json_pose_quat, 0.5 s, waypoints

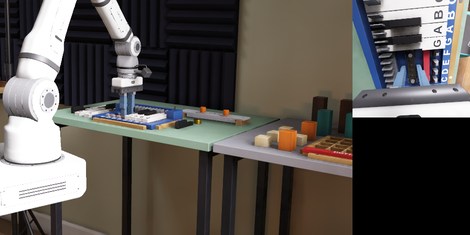R 487 165 801, -1 0 -100, -97 -25 1, 25. Base. Camera -552 -1255 1119, 65 73 -18, 75 -66 3
{"arm": {"position": [0.487, 0.165, 0.801], "rotation": [0.004, 0.791, -0.612, -0.002], "gripper": 0.025}, "base": [0.000, 0.000, 0.000]}

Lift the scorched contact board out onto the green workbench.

{"arm": {"position": [0.487, 0.165, 0.803], "gripper": 0.012}}
